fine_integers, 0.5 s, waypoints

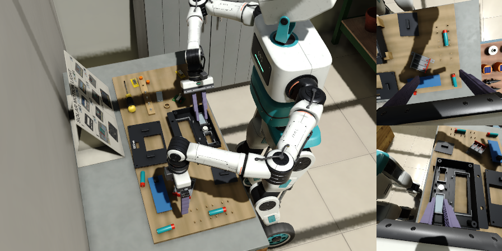R 353 -35 905, -4 51 -86, 100 7 0, 24. L 526 365 984, 0 0 -100, -8 100 0, 128. Base. Camera 665 1165 2312, -13 -63 -76, -98 20 0
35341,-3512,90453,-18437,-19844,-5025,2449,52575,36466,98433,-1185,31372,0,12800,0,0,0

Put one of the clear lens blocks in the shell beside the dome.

35340,-3526,90436,-18446,-19837,-5019,3949,52592,36469,98417,-1186,31374,-1,12800,-22,1,-5
